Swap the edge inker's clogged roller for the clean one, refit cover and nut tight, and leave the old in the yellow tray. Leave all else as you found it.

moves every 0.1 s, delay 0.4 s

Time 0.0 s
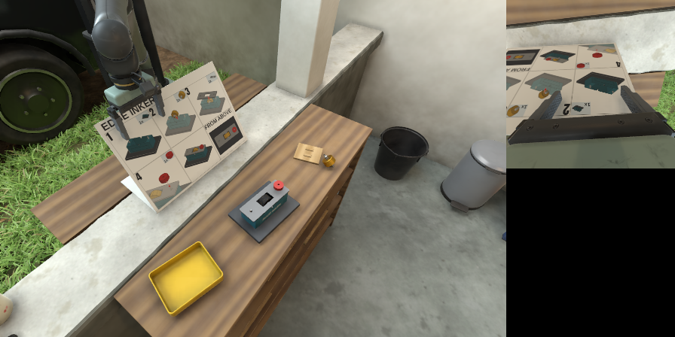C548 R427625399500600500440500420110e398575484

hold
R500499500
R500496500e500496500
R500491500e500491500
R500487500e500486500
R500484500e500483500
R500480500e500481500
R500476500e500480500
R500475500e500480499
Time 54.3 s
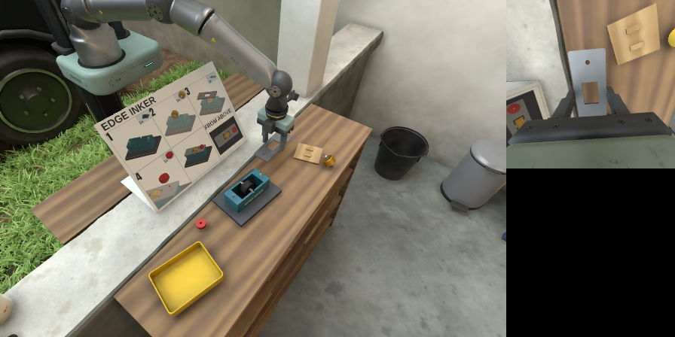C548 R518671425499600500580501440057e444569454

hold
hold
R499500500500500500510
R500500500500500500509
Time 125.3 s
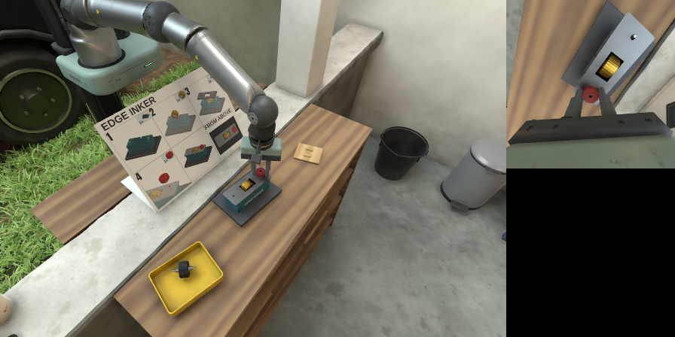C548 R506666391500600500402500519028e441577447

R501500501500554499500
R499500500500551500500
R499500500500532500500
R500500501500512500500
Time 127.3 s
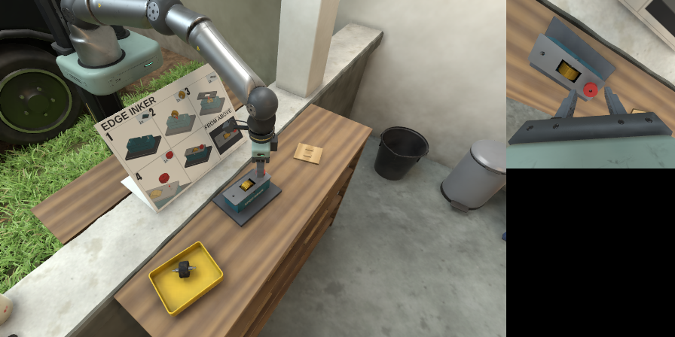C548 R506659391500600500499500600050e443572451

R489501499499457500500
R489500498499457500500
R488501498499457500500
R488501499499457501500
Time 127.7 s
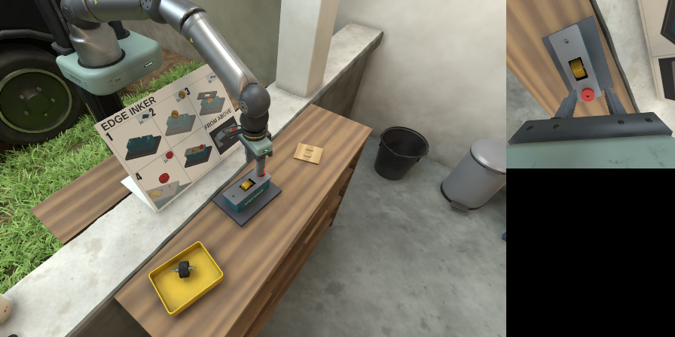C548 R501658391501600499442502582050e441565451

R489501499498457501500
R490501499498457500500
R489501499499458500500
R490500499499461501500
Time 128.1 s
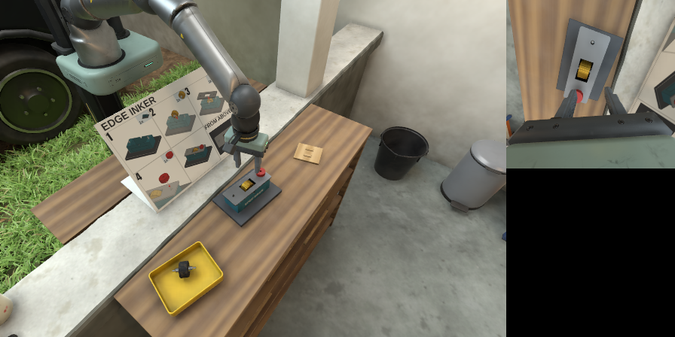C548 R496659390503600498404503529050e437559448

R491500499498466501500
R493500499498474501500
R495501499499483500500
R498501500500492500500
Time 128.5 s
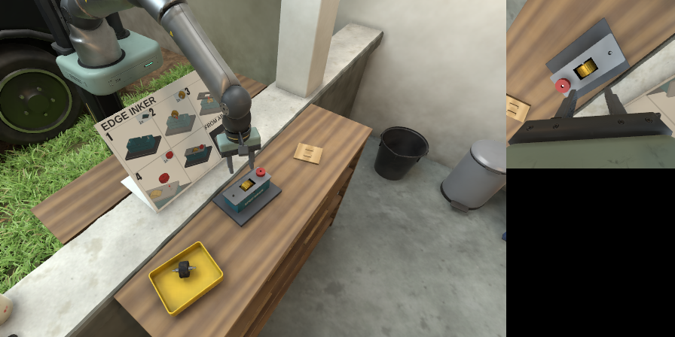C548 R491659390504600497407502465050e432554444

hold
hold
R500500500500500500500
hold
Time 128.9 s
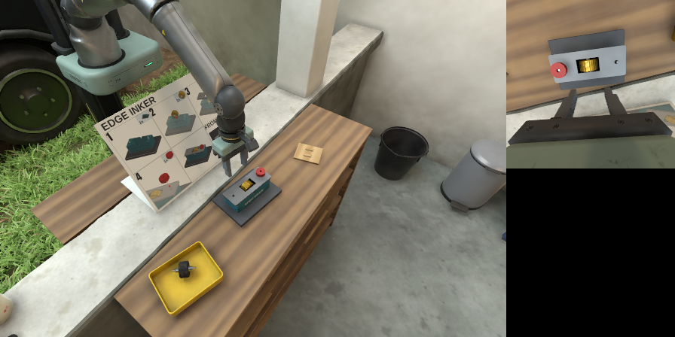C548 R488659389504600496428500430050e429551442

R500502500500500500522
R500510500
R500519499
R500526500
R500529500
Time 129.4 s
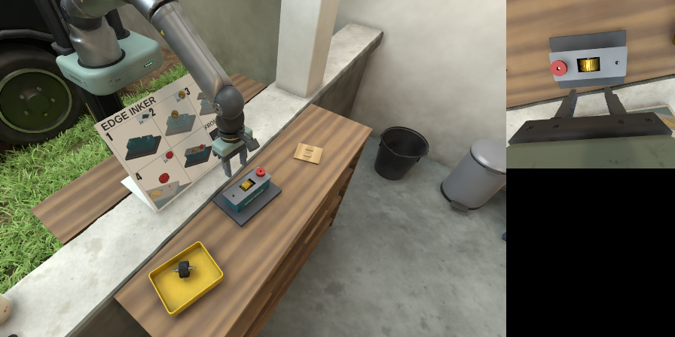C548 R488659389504600496430500429050e429551442

R501526499
R503519497
R506509494
R509502491499500499500
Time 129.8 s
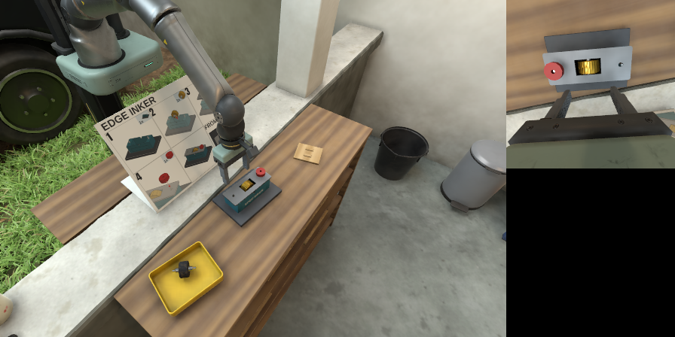C548 R488667389504600496430500429072e430556440

R512500488497500498500
R519498481496500496500
R522496479495500495500
R522496479495500494500
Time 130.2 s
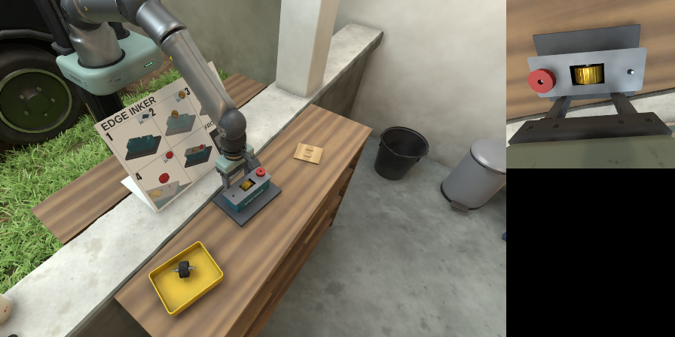C548 R489675388504600496430500429072e432564439

R521497480495500494500
R521497479495500495500
R519497482495500496500
R517497485496500496500
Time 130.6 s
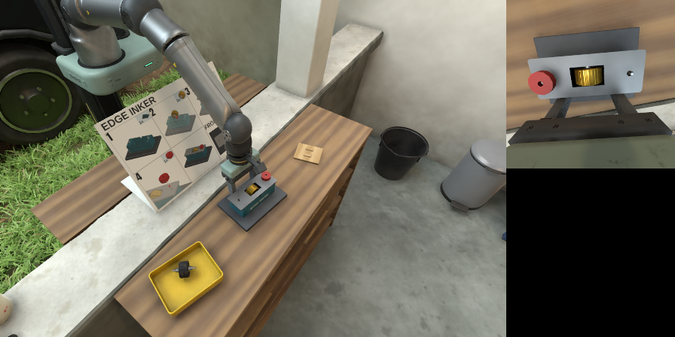C548 R494675383506600494430500429072e433570438

R512497489
hold
hold
R498496502
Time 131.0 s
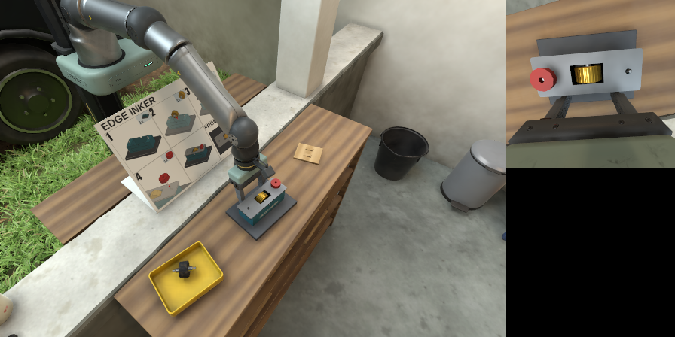C548 R501675376510599489430500429072e434578437

R492492508
R488480512
R489468511
R491459509
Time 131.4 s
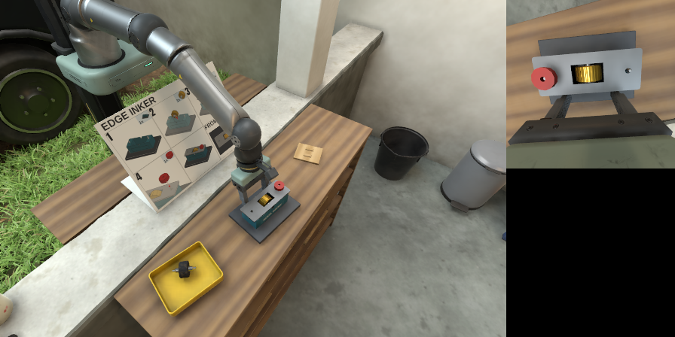C548 R503675375512599488430500429072e434581436

R492457508
R494460506500500500500
R495465504
R497474503
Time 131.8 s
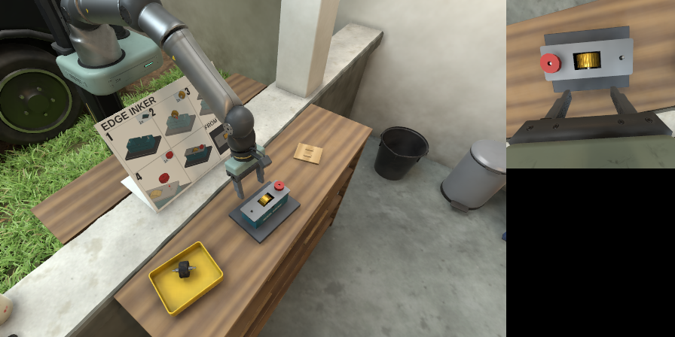C548 R499666379513598487430500429072e432564439

R498483502
R499492501
hold
hold
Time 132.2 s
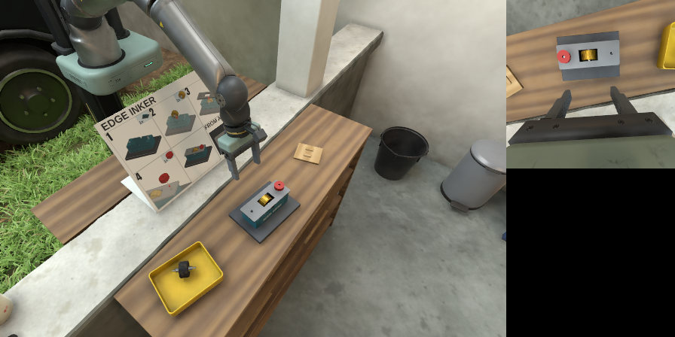C548 R496650381514598486430500429072e428548442

hold
hold
hold
hold
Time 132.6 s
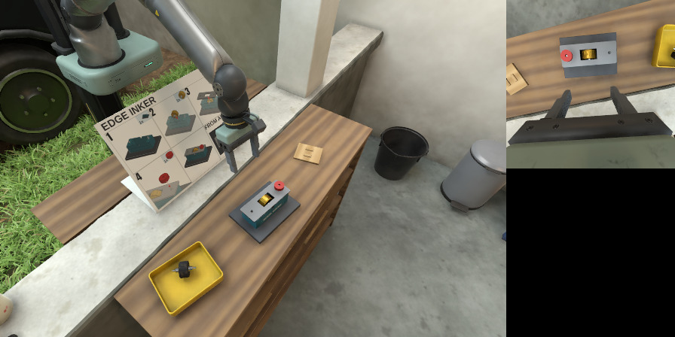C548 R495644382514598487430500429072e427545443

hold
hold
hold
hold
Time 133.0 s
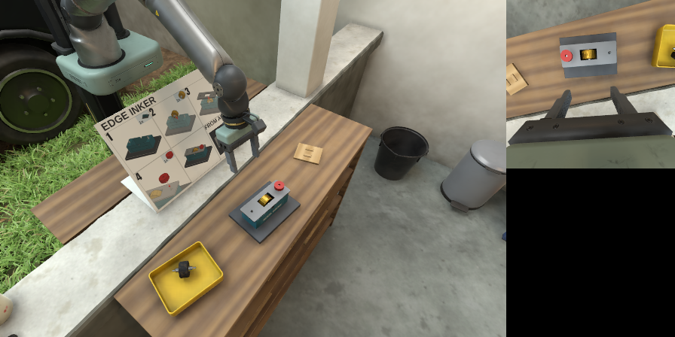C548 R495644382514598487430500429072e427545443

hold
hold
hold
hold
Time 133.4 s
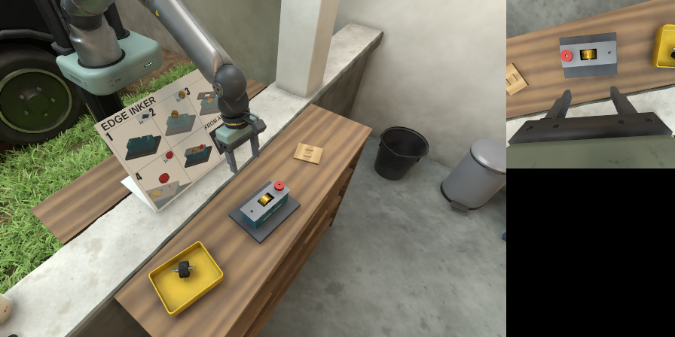C548 R495644382514598487430500429072e427545443

done
